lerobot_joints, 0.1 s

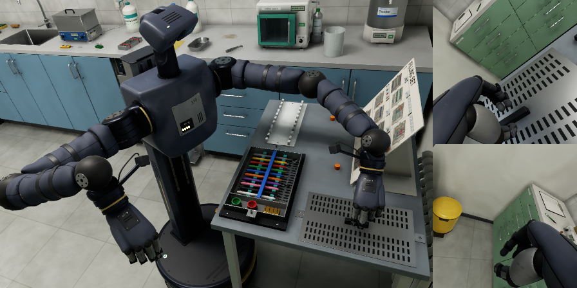R joints 107 88 -83 118 83 -79 31, 459 -401 1083, 0 0 -100, 100 0 0, 5, tips 15 33 124, 16 61 125, 6 44 74, -10 40 66, -21 39 59. L joints 90 23 -98 51 120 -55 -46, 696 108 918, 0 0 -100, -43 90 0, 27, tips 15 -26 124, 24 -68 125, 6 -68 126, -10 -41 66, -21 -39 59. Torso joints 650. Base. Camera 924 -531 1707, -62 48 -61, 68 72 -13
{"right_j1.pos": 107.2, "right_j2.pos": 87.8, "right_j3.pos": -83.0, "right_j4.pos": 117.8, "right_j5.pos": 83.3, "right_j6.pos": -78.9, "right_j7.pos": 30.5, "right_grip.pos": 5, "right_thumb_x.pos": 15.0, "right_thumb_y.pos": 32.6, "right_thumb_z.pos": 124.5, "right_index_x.pos": 15.7, "right_index_y.pos": 61.1, "right_index_z.pos": 125.1, "right_middle_x.pos": 6.2, "right_middle_y.pos": 43.5, "right_middle_z.pos": 74.1, "right_ring_x.pos": -9.7, "right_ring_y.pos": 40.1, "right_ring_z.pos": 66.0, "right_little_x.pos": -21.1, "right_little_y.pos": 39.3, "right_little_z.pos": 59.5, "left_j1.pos": 89.5, "left_j2.pos": 22.8, "left_j3.pos": -97.5, "left_j4.pos": 50.9, "left_j5.pos": 120.4, "left_j6.pos": -55.3, "left_j7.pos": -46.3, "left_grip.pos": 28, "left_thumb_x.pos": 15.3, "left_thumb_y.pos": -25.9, "left_thumb_z.pos": 124.4, "left_index_x.pos": 23.6, "left_index_y.pos": -67.9, "left_index_z.pos": 125.5, "left_middle_x.pos": 6.3, "left_middle_y.pos": -67.8, "left_middle_z.pos": 125.5, "left_ring_x.pos": -10.0, "left_ring_y.pos": -40.6, "left_ring_z.pos": 65.8, "left_little_x.pos": -21.3, "left_little_y.pos": -39.3, "left_little_z.pos": 59.5, "t1.pos": 650.5, "forward.pos": 0.0, "left.pos": 0.0, "turn_left.pos": 0.0}

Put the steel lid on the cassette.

{"right_j1.pos": 107.2, "right_j2.pos": 87.8, "right_j3.pos": -83.0, "right_j4.pos": 117.8, "right_j5.pos": 83.3, "right_j6.pos": -78.9, "right_j7.pos": 30.6, "right_grip.pos": 5, "right_thumb_x.pos": 15.1, "right_thumb_y.pos": 32.4, "right_thumb_z.pos": 124.5, "right_index_x.pos": 15.6, "right_index_y.pos": 61.1, "right_index_z.pos": 125.0, "right_middle_x.pos": 6.1, "right_middle_y.pos": 44.1, "right_middle_z.pos": 73.2, "right_ring_x.pos": -9.7, "right_ring_y.pos": 40.7, "right_ring_z.pos": 65.2, "right_little_x.pos": -20.9, "right_little_y.pos": 39.3, "right_little_z.pos": 59.5, "left_j1.pos": 88.2, "left_j2.pos": 22.7, "left_j3.pos": -97.2, "left_j4.pos": 50.5, "left_j5.pos": 120.0, "left_j6.pos": -54.4, "left_j7.pos": -46.9, "left_grip.pos": 28, "left_thumb_x.pos": 15.4, "left_thumb_y.pos": -26.0, "left_thumb_z.pos": 124.7, "left_index_x.pos": 23.6, "left_index_y.pos": -67.9, "left_index_z.pos": 124.7, "left_middle_x.pos": 6.3, "left_middle_y.pos": -68.4, "left_middle_z.pos": 124.9, "left_ring_x.pos": -9.6, "left_ring_y.pos": -40.1, "left_ring_z.pos": 65.5, "left_little_x.pos": -20.6, "left_little_y.pos": -39.1, "left_little_z.pos": 59.2, "t1.pos": 650.5, "forward.pos": 0.0, "left.pos": 0.0, "turn_left.pos": 0.0}
